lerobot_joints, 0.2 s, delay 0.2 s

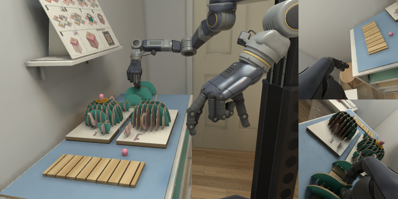R joints 78 63 -72 63 95 -89 -85, 438 -449 114, -1 0 -100, 41 91 -1, 12, tips 15 33 125, 23 60 125, 6 61 126, -10 41 66, -22 39 60. L joints 93 94 -95 111 85 -47 12, 434 359 223, 0 -1 -100, -99 17 0, 96, tips 15 12 123, 24 -105 125, 6 -106 126, -10 -40 66, -21 -39 60. Torso joints 690. Base. Camera 682 744 436, -23 -92 -32, -96 26 -6
{"right_j1.pos": 78.0, "right_j2.pos": 63.2, "right_j3.pos": -72.4, "right_j4.pos": 63.3, "right_j5.pos": 95.0, "right_j6.pos": -89.2, "right_j7.pos": -85.1, "right_grip.pos": 13, "right_thumb_x.pos": 15.2, "right_thumb_y.pos": 33.1, "right_thumb_z.pos": 124.6, "right_index_x.pos": 23.4, "right_index_y.pos": 60.1, "right_index_z.pos": 125.4, "right_middle_x.pos": 6.3, "right_middle_y.pos": 60.5, "right_middle_z.pos": 125.6, "right_ring_x.pos": -9.7, "right_ring_y.pos": 40.6, "right_ring_z.pos": 66.4, "right_little_x.pos": -21.7, "right_little_y.pos": 38.6, "right_little_z.pos": 59.7, "left_j1.pos": 92.6, "left_j2.pos": 93.8, "left_j3.pos": -94.9, "left_j4.pos": 111.3, "left_j5.pos": 85.2, "left_j6.pos": -47.5, "left_j7.pos": 11.6, "left_grip.pos": 100, "left_thumb_x.pos": 14.9, "left_thumb_y.pos": 12.3, "left_thumb_z.pos": 123.0, "left_index_x.pos": 23.9, "left_index_y.pos": -104.6, "left_index_z.pos": 124.7, "left_middle_x.pos": 6.2, "left_middle_y.pos": -106.2, "left_middle_z.pos": 125.6, "left_ring_x.pos": -9.7, "left_ring_y.pos": -40.1, "left_ring_z.pos": 66.1, "left_little_x.pos": -20.8, "left_little_y.pos": -39.0, "left_little_z.pos": 59.7, "t1.pos": 690.5, "forward.pos": 0.0, "left.pos": 0.0, "turn_left.pos": 0.0}

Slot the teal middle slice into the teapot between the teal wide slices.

{"right_j1.pos": 77.6, "right_j2.pos": 61.7, "right_j3.pos": -72.7, "right_j4.pos": 61.8, "right_j5.pos": 93.9, "right_j6.pos": -88.2, "right_j7.pos": -86.7, "right_grip.pos": 13, "right_thumb_x.pos": 15.2, "right_thumb_y.pos": 32.8, "right_thumb_z.pos": 124.9, "right_index_x.pos": 23.4, "right_index_y.pos": 60.1, "right_index_z.pos": 125.4, "right_middle_x.pos": 5.9, "right_middle_y.pos": 61.1, "right_middle_z.pos": 125.3, "right_ring_x.pos": -9.7, "right_ring_y.pos": 40.6, "right_ring_z.pos": 66.5, "right_little_x.pos": -21.5, "right_little_y.pos": 38.6, "right_little_z.pos": 59.7, "left_j1.pos": 92.7, "left_j2.pos": 93.8, "left_j3.pos": -94.9, "left_j4.pos": 111.3, "left_j5.pos": 85.2, "left_j6.pos": -47.5, "left_j7.pos": 11.5, "left_grip.pos": 100, "left_thumb_x.pos": 14.9, "left_thumb_y.pos": 12.6, "left_thumb_z.pos": 123.1, "left_index_x.pos": 23.9, "left_index_y.pos": -106.0, "left_index_z.pos": 124.5, "left_middle_x.pos": 6.1, "left_middle_y.pos": -106.1, "left_middle_z.pos": 125.8, "left_ring_x.pos": -9.8, "left_ring_y.pos": -40.3, "left_ring_z.pos": 66.1, "left_little_x.pos": -20.5, "left_little_y.pos": -39.0, "left_little_z.pos": 59.8, "t1.pos": 690.5, "forward.pos": 0.0, "left.pos": 0.2, "turn_left.pos": 0.0}
